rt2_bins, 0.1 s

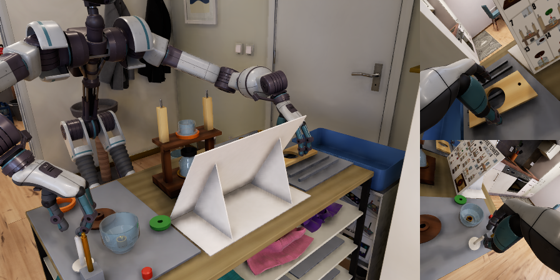R 854 -415 133, -1 0 -100, 70 72 0, 24, tips 22 36 153, 30 80 154, 5 80 154. L 825 415 71, 0 0 -100, -100 4 0, 106, tips 21 5 154, 34 -121 155, 9 -121 154. Base. Camera 1549 -568 588, -72 58 -38, 64 77 -3

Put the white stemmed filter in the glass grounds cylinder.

0 128 128 124 128 128 128 203 128 128 128 128 128 128 128 128 128 128 128 128 128 128 128 29 128 128 128 128 128 128 128 128 128 128 128 128
